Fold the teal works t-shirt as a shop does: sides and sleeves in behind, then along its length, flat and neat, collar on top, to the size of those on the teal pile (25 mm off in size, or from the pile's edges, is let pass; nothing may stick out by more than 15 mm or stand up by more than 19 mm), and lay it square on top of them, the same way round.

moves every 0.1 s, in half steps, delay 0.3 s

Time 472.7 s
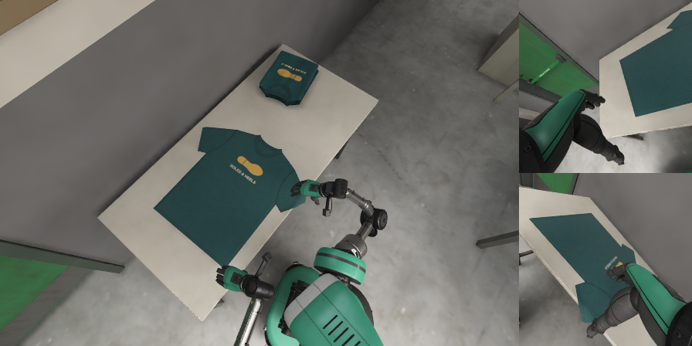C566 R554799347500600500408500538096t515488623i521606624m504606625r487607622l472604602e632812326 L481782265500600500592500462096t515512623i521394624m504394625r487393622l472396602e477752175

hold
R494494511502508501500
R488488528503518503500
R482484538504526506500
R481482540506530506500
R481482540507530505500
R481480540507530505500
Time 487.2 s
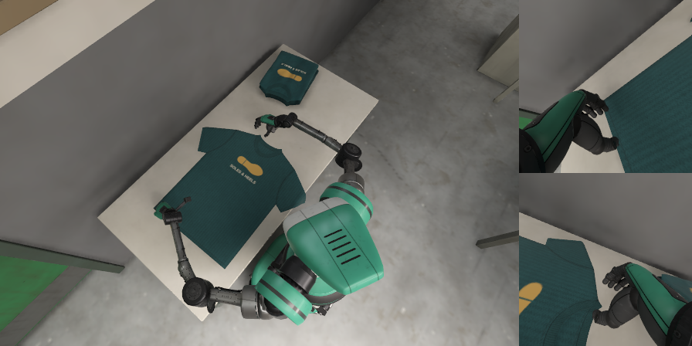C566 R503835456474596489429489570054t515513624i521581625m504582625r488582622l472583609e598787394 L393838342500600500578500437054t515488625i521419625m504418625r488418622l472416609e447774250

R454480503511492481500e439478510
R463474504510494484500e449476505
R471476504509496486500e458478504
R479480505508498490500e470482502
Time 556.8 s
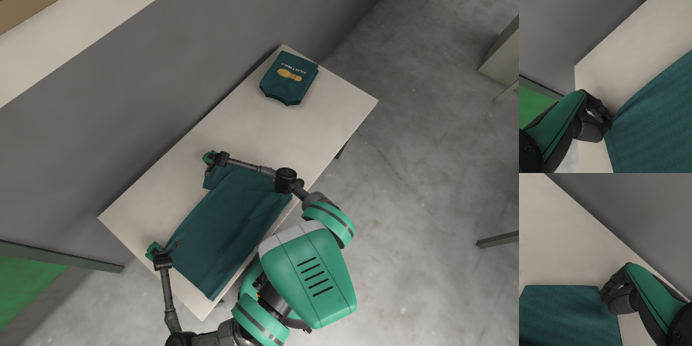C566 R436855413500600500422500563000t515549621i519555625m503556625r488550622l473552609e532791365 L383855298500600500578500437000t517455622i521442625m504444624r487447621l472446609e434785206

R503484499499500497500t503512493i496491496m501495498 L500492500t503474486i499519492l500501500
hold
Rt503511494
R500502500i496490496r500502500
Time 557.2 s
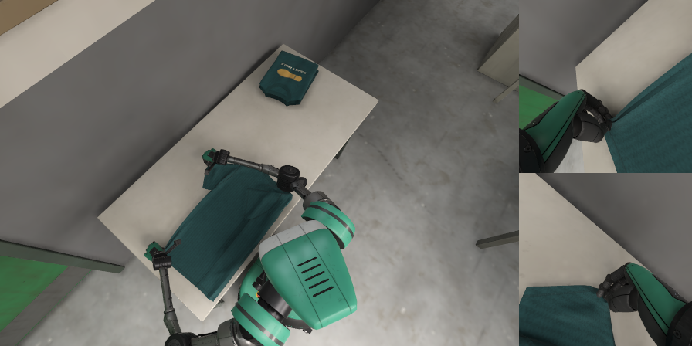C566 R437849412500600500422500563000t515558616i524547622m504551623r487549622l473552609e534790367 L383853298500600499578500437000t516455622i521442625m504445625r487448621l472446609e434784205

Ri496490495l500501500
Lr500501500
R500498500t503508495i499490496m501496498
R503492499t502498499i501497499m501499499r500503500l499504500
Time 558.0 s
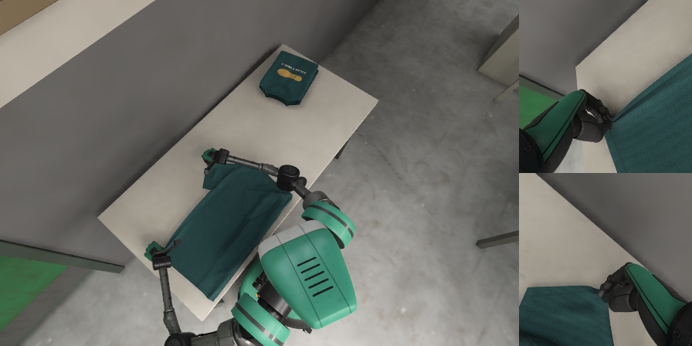C566 R437848412500600500422500563000t514557616i523549624m504551623r488553622l472555609e535790367 L383853298500600499578500437000t517455622i521442625m504445625r487449621l472447609e434784205

R507488492501500503500t498479506i502510503m499509503r500502500l500503500
R507492492t500487501i500509500m500509500r500507500l500507500 Lm501508496
R507494492502500501500t501497501i499504500m500502500r500501500l500501500
R507496492502500501500t501493501i498506499m501506500r500506500l500507500
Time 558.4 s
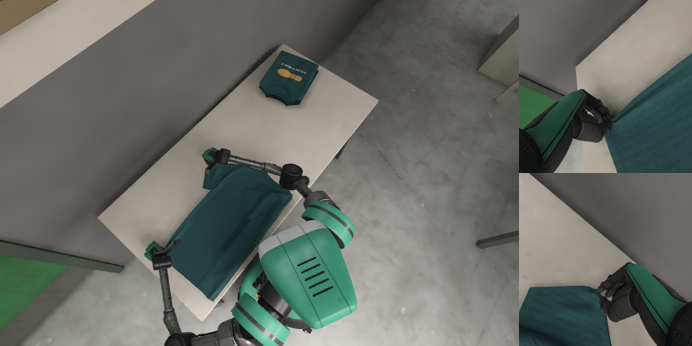C566 R438845411499600501422498563014t512533621i525562628m503562626r487563622l472564609e539790369 L383853298500600499578500437000t516455622i521442625m504445625r487449621l472447609e434784205

R507500492501500503500t501490502i499512499m501510500r500510500l500510500
R505502493t501485502i499516499m501514500r500514500l500514500
R505504493t501488501i499516499m500512500r500511500l500511500
R504506495i499507498r500507500l500507499
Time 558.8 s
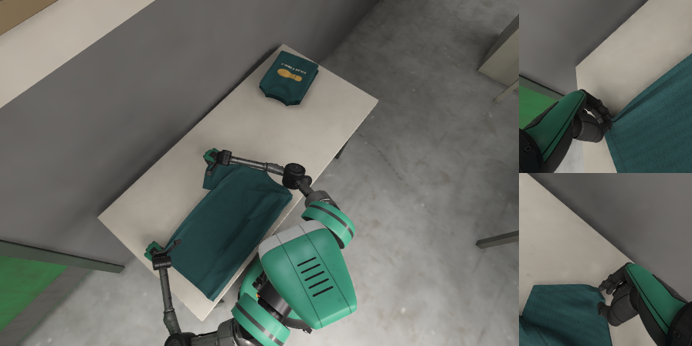C566 R440844410497600502422497563028t513525622i523567628m504569626r487569622l472571610e542791370 L383853298500600499578500437000t517455622i521442625m505445625r487449621l472447609e434784205

R503506497
R503504499t501500501i499499498l500501500
R502504501t501500501i499500499
hold
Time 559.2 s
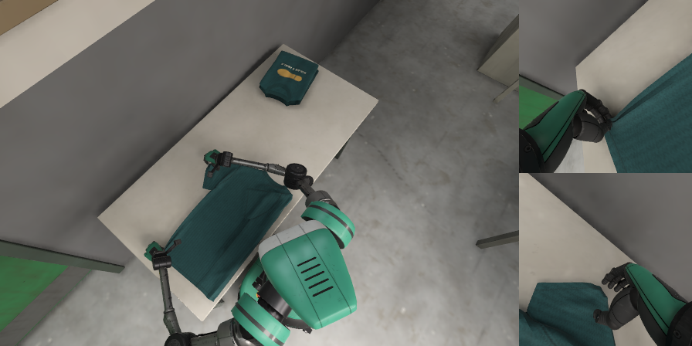C566 R440845409497600502422496563052t514513623i522580626m504580626r487581622l472582609e543792370 L383853298500600499578500437000t517455622i521442625m505445625r487449621l472447609e434784205

hold
hold
R497510501500498500500
R497520503
R497530501
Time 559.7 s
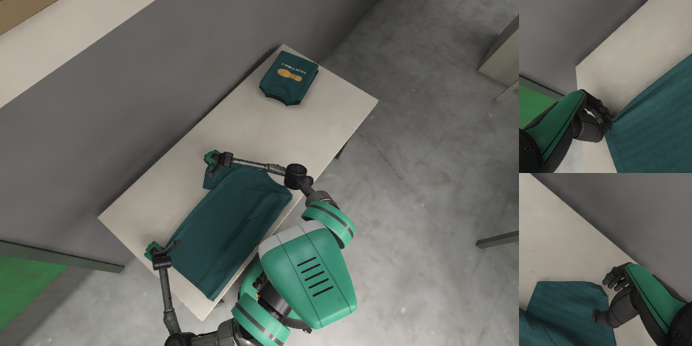C566 R440846409497600502422497563052t515513624i521580625m504580626r487581622l472583609e543792370 L383853298500600499578500437000t517455622i521442625m505445625r487449621l472447609e434784205

R497530501
R500526500
R502520501
R501512498
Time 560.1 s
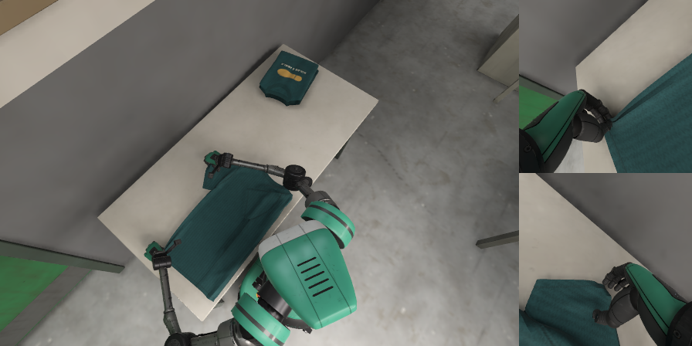C566 R440852409497600502422497562052t515513624i521580625m504581626r487581622l472583609e541794368 L383853298500600499578500437000t517455622i521442625m505445625r487449621l472447609e434784205

hold
hold
hold
R500500500
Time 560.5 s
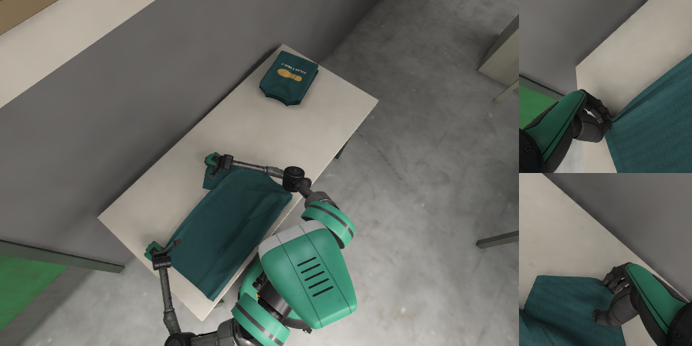C566 R440854409497600502422497562052t515513624i521580625m504581626r487581622l472583609e541794367 L383853298500600499578500437000t517455622i521442625m505445625r487449621l472447609e434784205

R500504500
R500506500
R500508500
R500506500
R500506500
R500508500
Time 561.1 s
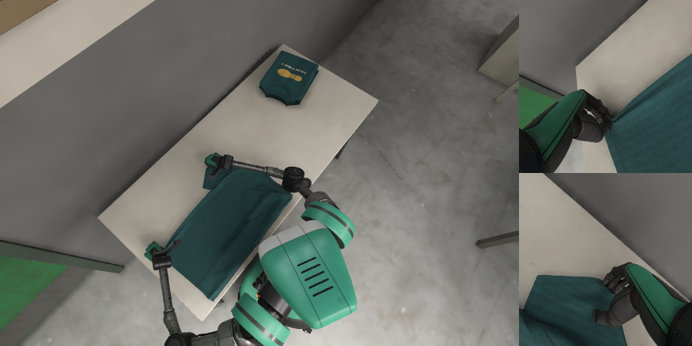C566 R440855409497600502422497562052t515513624i521580625m504581626r487581622l472583609e540795367 L383853298500600499578500437000t517455622i521442625m505445625r487449621l472447609e434784205

R502510501
R502510501
hold
hold
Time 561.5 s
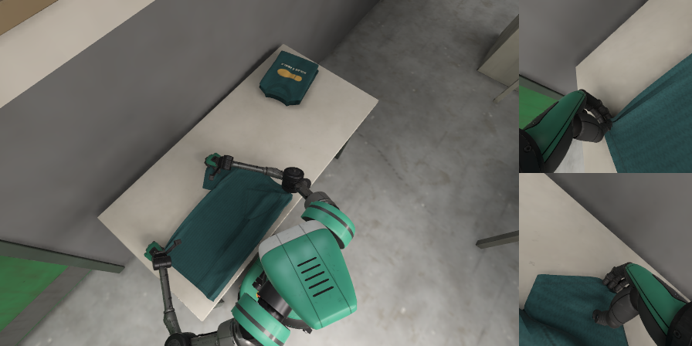C566 R440856409497600502422497562052t515513624i521580625m504580626r487581622l472583609e540795366 L383852298500600500578500437000t517455622i521442625m505445625r487449621l472447609e434784205

Rt501501500
R502508501t501504500i500498500m500499500r500495500l500495500
Rt501512499i500494500m500496499r500494500l500494500
Rt502519497i500490499m500494499
Rt502520497i500490499m500494499r500496500l500497500
Rt501515497i500492499m500494499r500495500l500496500
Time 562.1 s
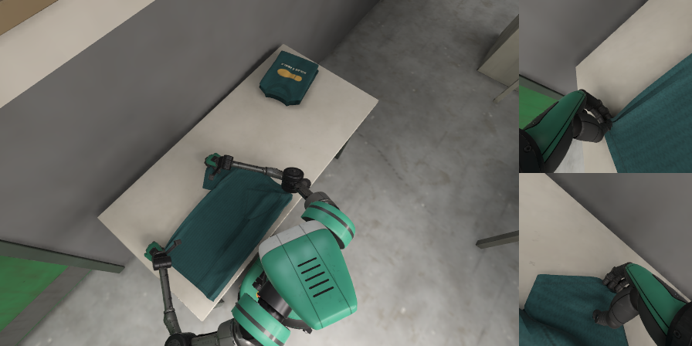C566 R440856409497600502422497562051t515513624i521579625m504580626r487579622l472580610e540795366 L383853298500600500578500437000t517455622i521442625m505445625r487449621l472447609e434784206

R501506503t500505500i500496500m500495500r500494500l500494500
R502506501t499499501r500494500l500494500
R502508501t499496502m500498501r500495500l500495500
Rt499495502i500500501m500498501r500496500l500496500
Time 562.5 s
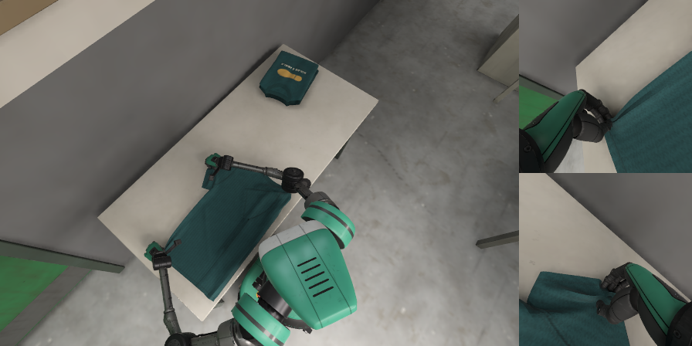C566 R440857409497600502422497562023t516533621i521568624m504573624r487572622l472575609e540795366 L383853298500600499578500437000t517455622i521442625m505445625r487449621l472447609e434784205

Rr500497500l500497500
R503510499t499495501i500501500r500499500l500499500
Rt499492501i500504500m500502500r500504500l500504500
Rt499489501i500507500m500505500r500508500l500508500
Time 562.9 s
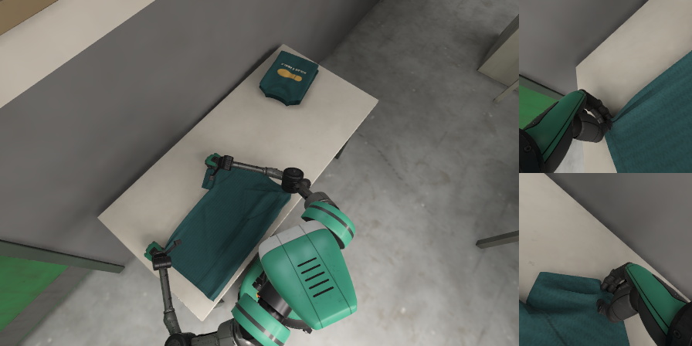C566 R439856409497600502422496562022t516531623i521567625m504569625r487566622l472568610e540795366 L383853297500600500578500437000t517455622i521442625m505445625r487449621l472447609e434784205

Rt499488502r500509500l501509500
Rt499488502i500505501m500505501
Rt500488502i500504501
Rt500488501i500502500m500503500
Rt500488502
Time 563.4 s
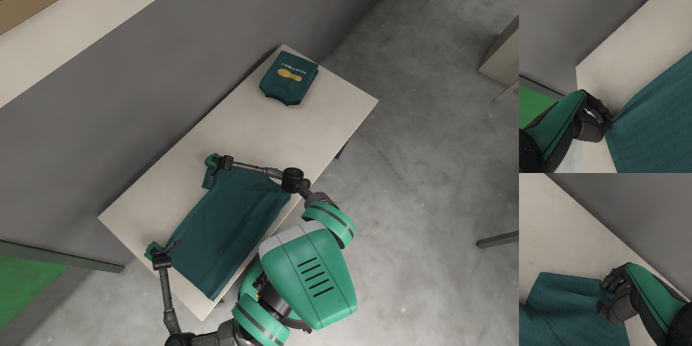C566 R439856409497600502422496562032t515527623i521573625m504573625r487574622l472576610e540795366 L383853298500600500578500437000t517455622i521442625m505445625r487449621l472447609e434784205

Rt500491502i500497500m500499500r500498500l500498500
R504512499t500501501i500497500r500494500l500497500
R504512499t501511498i500493499m500496499l500495500
Rt502519495i500490498m500494498l500495500
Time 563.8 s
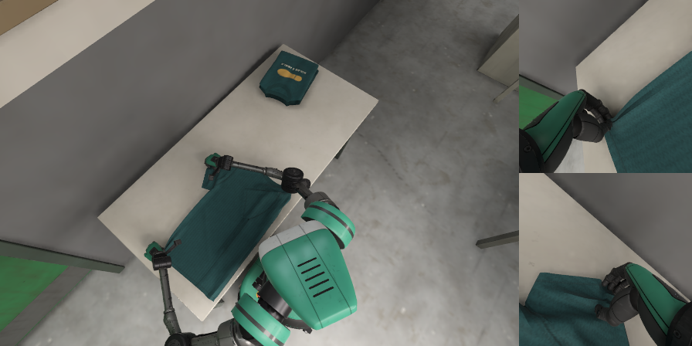C566 R439856409497600502422496562040t515521624i521576625m504576625r487575622l473577610e539795366 L383853298500600500578500437000t517455622i521442625m505445625r487449621l472447609e434784205

R504510501t502520495i500491498m500494499r500498500
Ri500493499r500498500l500497500
R502506501t500508498i500495499m500496500r500496500l500496500
R502508501t500502500i500497500r500496500l500496500
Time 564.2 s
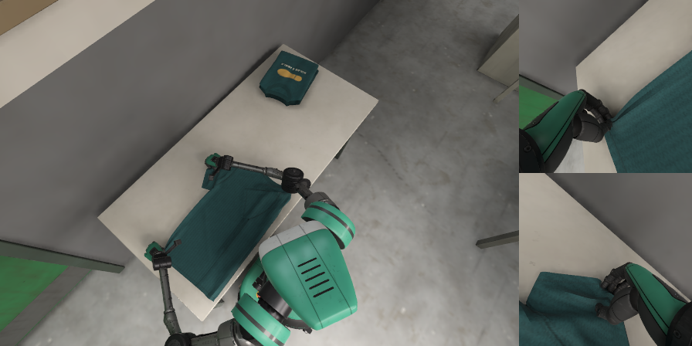C566 R440857409497600502422497562021t516533622i521567624m504571624r487570622l473572610e540795366 L383853298500600500578500437000t517455622i521442625m505445625r487449621l472447609e434785205

Rt499498502i500500501r500496500l500496500
Rt499495502i500502501m500499501r500497500
R502510501t499494502r500497500l500497500
Rt499494502i500502501r500497500
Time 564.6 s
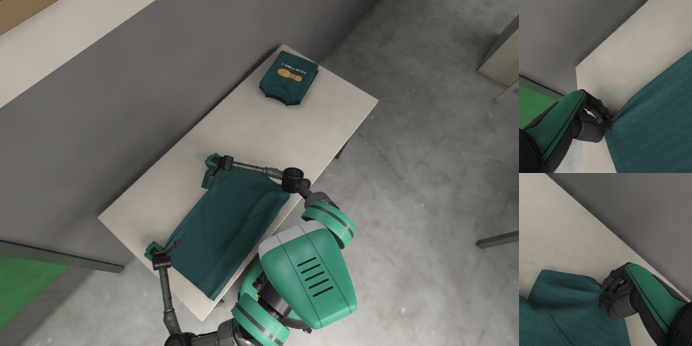C566 R439857409497600502422496562009t517541620i521562623m504566624r487566622l473567610e540795366 L383852298500600500578500437000t517455622i521442625m505445625r487449621l472447609e434784205

Rr500499500
Rt499493502i500503501m500501501r500502500l500502500
Rt499491502i500503501m500500501r500504500l500504500
Rt499489503i500504502
Rt499493502i500503501m500502501r500499500l500499500
R504510499t500503500i500498500m501500500r500496500l500496500
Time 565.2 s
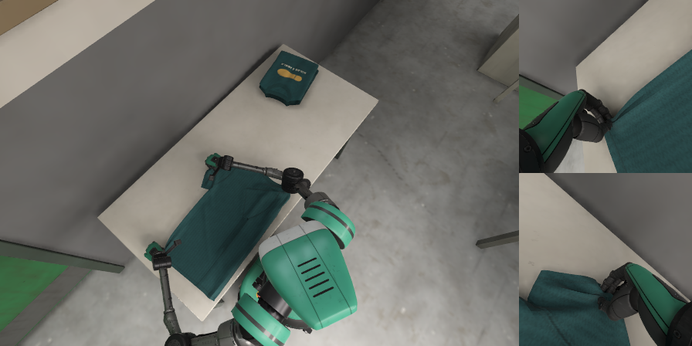C566 R439857409496600502422496562013t516536622i521563624m504566624r487563622l473565610e540795366 L383852297500600500578500437000t517455622i521442625m505445625r487449621l472447609e434784205

R504512499t501512497i500493498m500497499l500495500
Rt501515495i500491497m500495498
Rt501513496i500492498r500498500
Rt501509497m500497500r500498500l500499500
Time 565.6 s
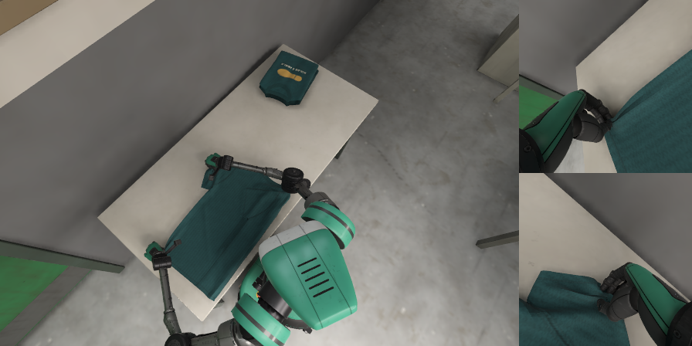C566 R439856409497600502422496562015t515535623i521564625m504566625r487563622l473565610e540795366 L383853297500600500578500437000t517455622i521442625m505445625r487449621l472447609e434784205

Ri500495499
Rt501508497i500494498m500498500r500498500l500498500
Rt501509496m500497499r500498500
Ri500493498l500498500
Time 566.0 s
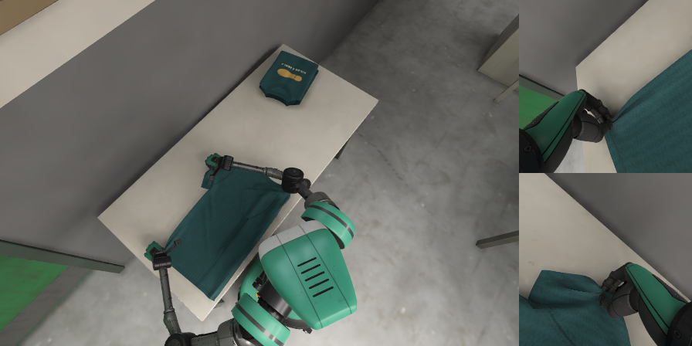C566 R439857409496600502422496562002t516543621i521559624m504561624r487559622l472562610e540795366 L383852298500600500578500437000t517455622i521442625m505445625r487449621l472447609e434784206

R503510499t501509497m500498500
hold
Rm500498500
Rt501510496i499492498r500499500l500499500
Rm500497499
hold
Rr500499500
Rt501511496l500499500
hold
hold
Ri500491497m500497499r500499500
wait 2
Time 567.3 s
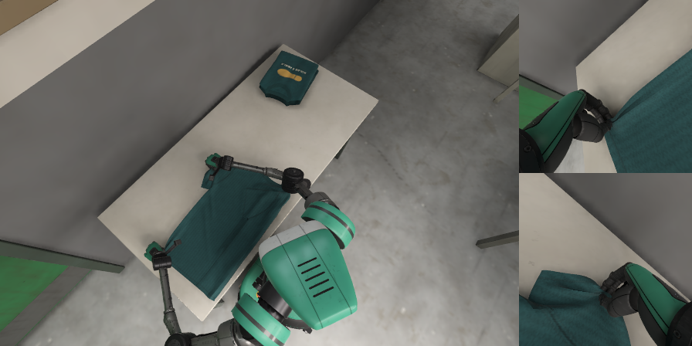C566 R439857409496600502422496562001t516543622i521559624m504559624r487556622l472558610e540795366 L383852298500600500578500437000t517455622i521442625m505445625r487449621l472447609e434784205

R505498498 L500496500
R510486495501500498500 L503492499502500501500
R513474494 L503488499503500503500
R512466491 L505488498
R514466490 L506488494503500503500
R513466488500500500500 L506490494503500503500
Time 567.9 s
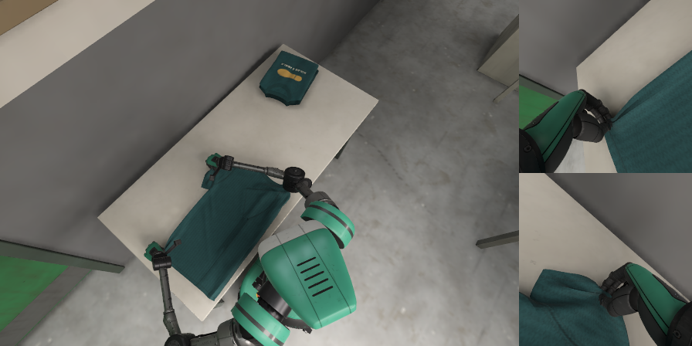C566 R441854408497600503422496562001t516543622i521559625m504559624r487556622l472558610e543795368 L383851298499600501578501437000t517455622i521442625m505445625r487449621l472447609e434784204

R515468488502500501500 L506490496503500503500
R517468487 L506490496503500503500
R520466486501500503500 L506490494503500503500
R521464484502500505500 L509488493503500503500
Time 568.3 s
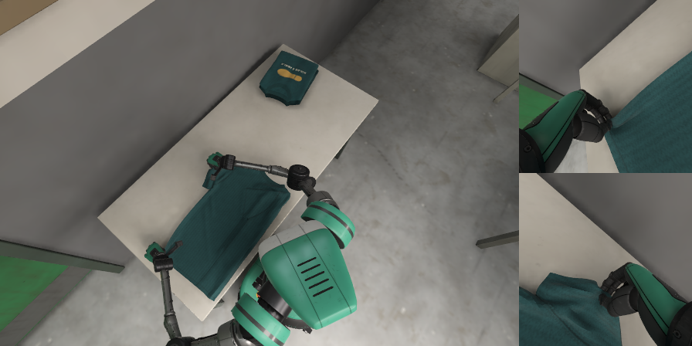C566 R444847406497600504422495562001t516543622i521559625m504559624r487556622l472558610e548794370 L384849297497600503578504437000t517455622i521442625m505445625r487449621l472447609e434783202

R523468483504500506500 L511488493504500506500
R524468481504500506500 L512488491504500506500
R526470480504500506500 L512490491505500504500
R528472480505500504500 L512490490505500504500
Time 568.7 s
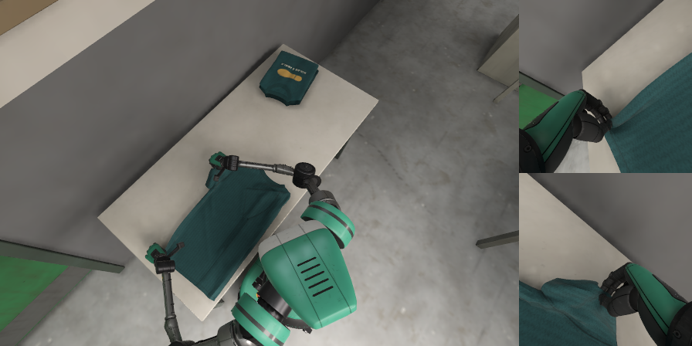C566 R448840403493600506422491562001t516544622i521559625m504559624r487556622l472558610e555794372 L386847295493600505578508437000t517455622i521442625m505445625r487449621l472447609e435782198

R529474479504500506500 L512492490504500506500
R530476477504500506500e540490508 L512492490504500506500
R530476475504500506500 L514492490504500506500
R532476475504500506500 L517492487504500506500
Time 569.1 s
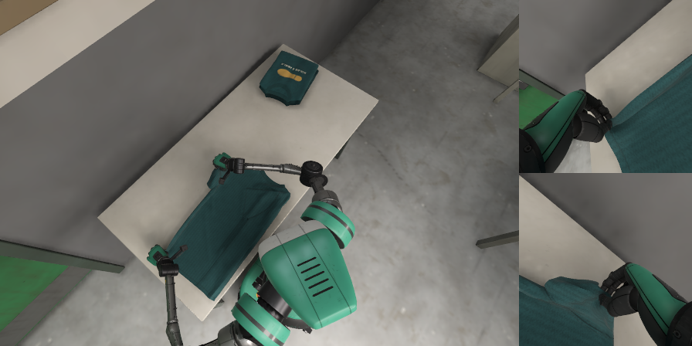C566 R454834399489599510423485562001t516544622i521559625m504559624r487556622l472558610e563794374 L388845293490599508577513438000t517455622i521442625m505445625r487449621l472447609e437781194

R535478474504500506500 L520494486506500506500
R535480472504500506500 L518492485506500506500
R535482472506500506500 L520494486506500506500
R535486472506500506500 L517496487505500508500
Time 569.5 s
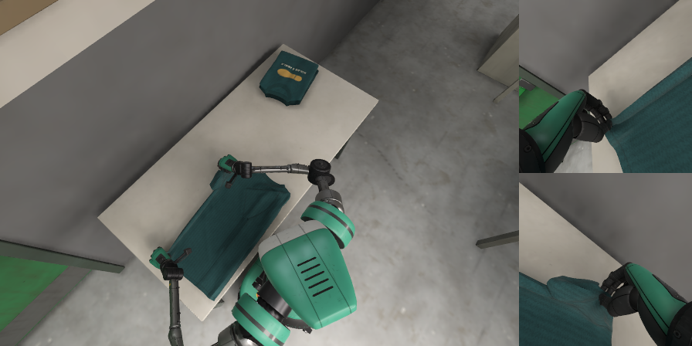C566 R460829394484598513424480561001t516544622i521559625m504559624r487556622l472558610e572792375 L391843291485598512577519439000t517455622i521442625m505445625r487449621l472447609e438780189

R536492470506500506500 L517498487505500508500
R535496472505500508500 L517498487506500506500
R535502474505500508500 L517500487506500506500
R535506474505500508500 L515502488505500508500
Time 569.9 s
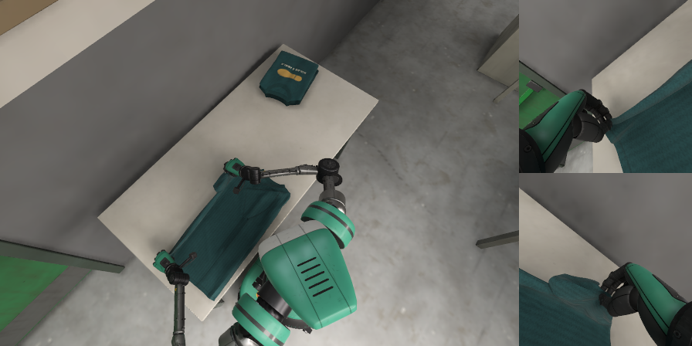C566 R468826388479596518425473560001t516544622i521559625m504559624r487556622l472558610e582790375 L395842288479596516575526440000t517455622i521442625m505445625r487449621l472447609e441778185

R535510474505500508500 L514502490507500509500
R535514474508500507500 L514502490508500507500
R532518475508498507500 L515504488506500506500
R532518475507498509500l500499500 L514504490505500508500
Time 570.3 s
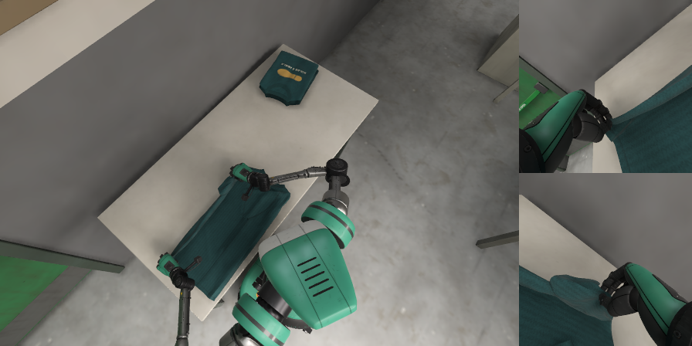C566 R475827383473594522427465559000t516544622i521559625m504559624r487556622l472558610e591787373 L398842286474594521574534441000t517455622i521442625m505445625r487449621l472447609e443777182

R532518477505500508500e528484493 L512504490505500508500
R530518477505500508500e524486494 L512504490507500509500
R527518478507500509500e522490493 L512504491508500507500
R526520480507500509500 L512504491506502506500
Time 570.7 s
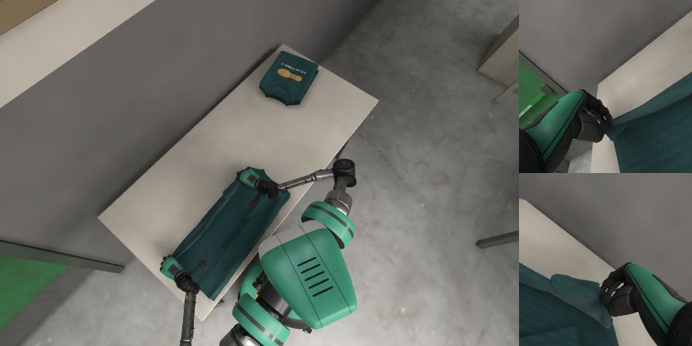C566 R482830378467590527429457556000t516544622i521559625m504559624r487556622l472557610e598785371 L401843284468592525572540443000t517455622i521442625m505445625r487449621l472447609e445777179

R525518484507500509500 L512504491505500508500
R523518483505500508500 L512506491505500508500
R521520482505500508500 L509506493506500506500
R521520484506500506500 L509508493504500506500
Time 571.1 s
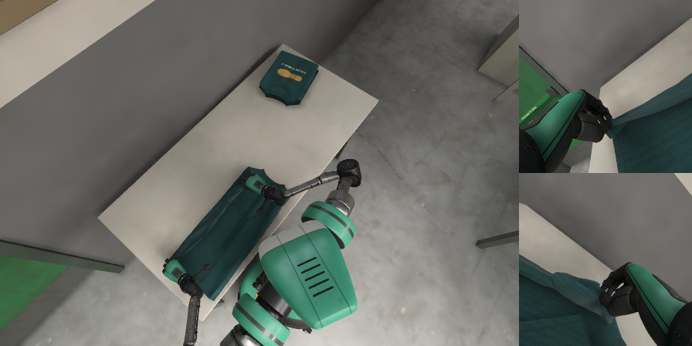C566 R487834374461586532432450554000t516544622i521559625m504559624r487556622l472557610e602783370 L403844282463588529569547445000t517455622i521442625m505445625r487449621l472447609e446777177

R520520486506500506500 L509508493504500506500
R519520488506500506500 L508508495506500506500
R517520487505502508500 L508508495506500506500
R517520489505502508500 L508508495504500506500
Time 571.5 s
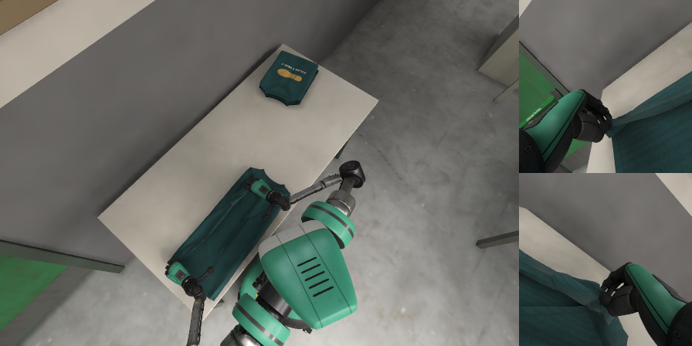C566 R491838371456583536435444551000t516544622i521559625m504559624r487556622l472557610e605783368 L405845281459585533566552447000t517455622i521442625m505445625r487449621l472447609e447777176

R514518490506500506500 L508506495504500506500
R512516490504500506500 L506506496505500504500
R508510495503500503500 L503504497
hold
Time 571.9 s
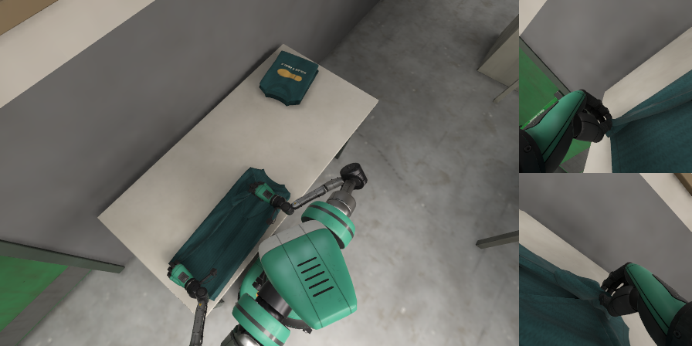C566 R495842368452578539439438549000t516544622i521559625m504559624r487556622l472557610e606785366 L406846280455582536564557449000t517455622i521442625m505445625r487449621l472447609e448779176

R500500500
hold
hold
hold
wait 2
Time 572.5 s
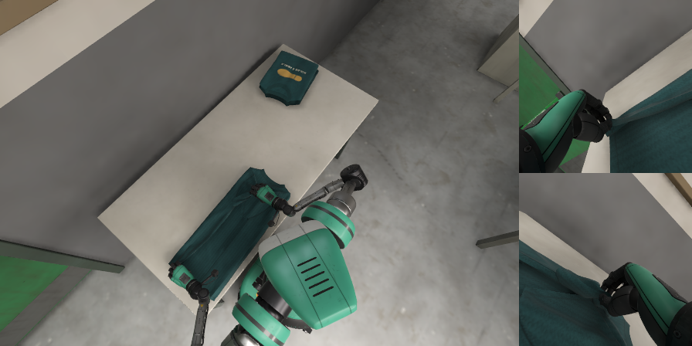C566 R496843368451577540439436548000t516544622i521560625m504559624r487556622l472557610e607786365 L407847280455581537563559449000t517455622i521442625m505445625r487449621l472447609e448779176

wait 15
R505502498 L505502498499500502500
R509506493499500502500 L509504493501500503500
R515510488 L514506490501500503500
R516512486499500502500 L515508488503500503500
R517510487 L515510488503500503500
R517512487 L515512488503500503500
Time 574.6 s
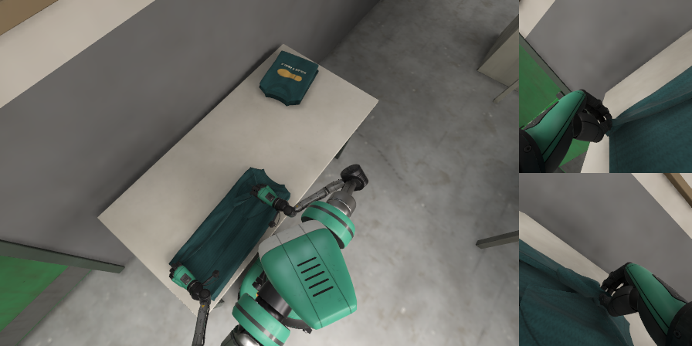C566 R498845366450577540440436548000t516544622i521560625m504559624r487556622l472557610e607786365 L409848278453580537562560450000t517455622i521442625m505445625r487449621l472447609e449779175

R515512488 L515510488502500505500
R514510490 L515510488
R513508492 L512508491503500503500
R511508493 L509506493
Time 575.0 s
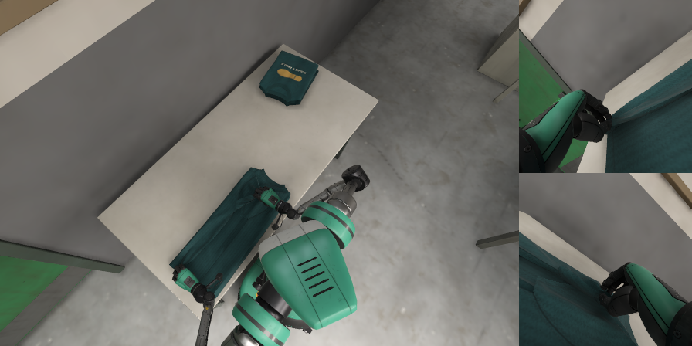C566 R501847364450577540440436548000t516544622i521560625m504559624r487556622l472557610e608786364 L411850276451578539561563451000t517455622i521442625m505445625r487449621l472447609e450780175

R506504496
L503500499
hold
R500500500
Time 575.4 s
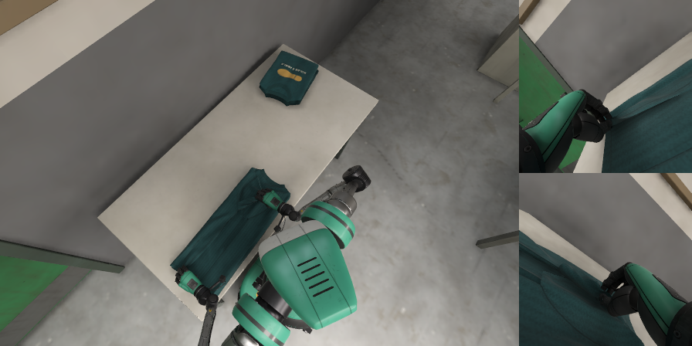C566 R503849362450577540440436548000t516544622i521560625m504559624r487556622l472557610e609786364 L413851275450577540560564452000t517455622i521442625m505445625r487449621l472447609e450780174

L500500500
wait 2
Lt502476487i499518492m500507496
Rt500503498i500494498m501499500r500502500l500503500 L500500500502500501500t501485493i499513495m500504498r500497501l500497500
Rt499489502i500503500m500505501r500508500l500507500 Lt499505500i499500499m500495500r500492500l500493500
Rt499483503i500508501m500508501r500511500l500512500 Lt498516502i499493500m500491500r500487500l499488500
Rt499482503i500509501m500508501 Lt499518502i499492500m500490500l499490500
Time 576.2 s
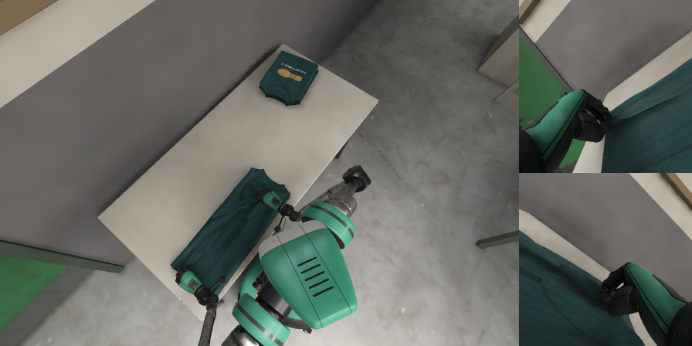C566 R503849362450577540440436548000t516544622i521560625m504559624r487556622l472557610e609786364 L413851275450577540560564452000t517455622i522442625m504445625r487449621l472447609e450780174

Rt500489501r500506500 Lm500493501r500493500l500493500
Rt500496500i500502500m500501500 Lt500505501i500498500m500498501l501496500
hold
Rt500501500
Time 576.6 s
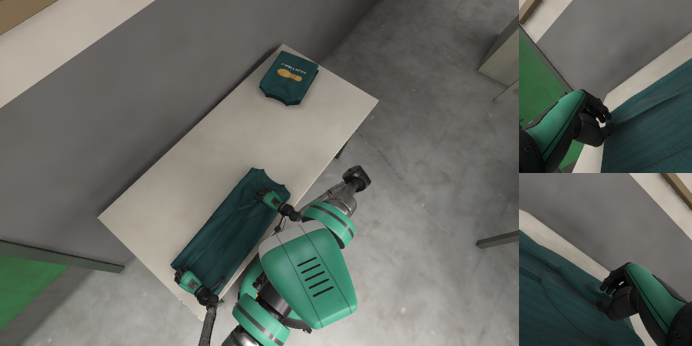C566 R503849362450577540440436548024t515527624i521567626m504567625r487566622l472568610e609786364 L413852275450576541559565452018t515469624i521436625m504436625r487437621l471435609e450780174

Rt500498500i500502500m500503500r500503500l500503500 Lt500502500i500497500m500497500r500496500l500497500
R500498500t500497500i500503500l500504500 L500498500498500499500t500503500i500496500m500496500r500495500l500496500
R500498500499500497500 L500498500497500497500t500502500i500497500m500497500r500497500l500497500
R500498500496500494500t500496500i500504500m500504500r500503500l500504500 L500496500496500494500t500505500i500495500m500495500r500495500l500495500
R501498498494500494500t500498500i500502500m500502500 L500498500494500494500t500503500i500498500m500498500r500498500l500497500
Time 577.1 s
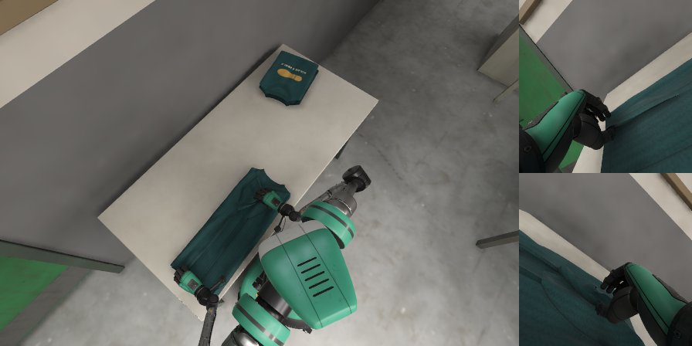C566 R503849362450577540440436548029t515525624i521569626m504569625r487570622l472571610e609786364 L413852275450576540560564452024t515473624i521434625m504434626r487433621l472431609e450780174

R501498498494500494500t500497500i500503500m500503500r500503500l500503500 L503498499494500494500t500505500i500496500m500496500r500496500l500496500
R503498497495500492500 L503498497495500492500
R506496496493500491500 L504498495493500491500t500502500
R506496496491500488500 L506496496491500490500
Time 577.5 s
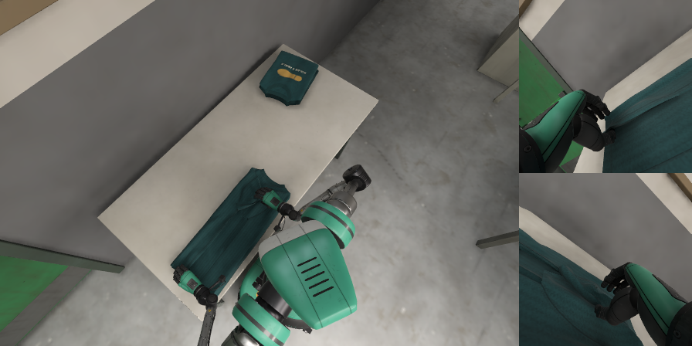C566 R503849362453580538438440550036t515521624i521572626m504572625r487573622l472575610e609784365 L414851275453580538562560450033t515477624i521429625m504429626r487429621l472427609e450779174

R506496496490500488500 L509496493490500488500
R506496494490500486500 L512496490488500485500
R509496493488500485500 L516494486488500485500
R509494493488498485500 L516490486488500487500
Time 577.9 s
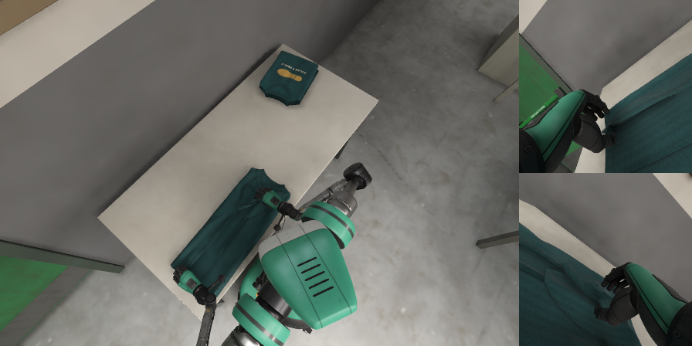C566 R505848361460586532433449554039t515520624i521574626m504574625r487574622l472576610e609781366 L415851273460586532567552446037t515479624i521427625m504427626r487427621l472425609e449775173

R506492494490498488500 L515490488490500488500
R506494496491500490500 L512490490491500488500
R503496497494500494500
R503498499
